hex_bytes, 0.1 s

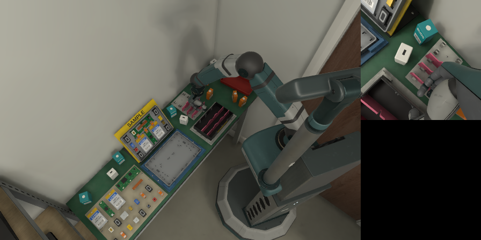R 54 1262 757, 46 79 -40, -60 61 52, 19, tips 15 13 110, 19 51 108, 7 44 74. Base. Camera 2134, -4 87 49, 100 5 0

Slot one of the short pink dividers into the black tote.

7F38BA76F800800800D8980780C7FD800800800800800800800800800
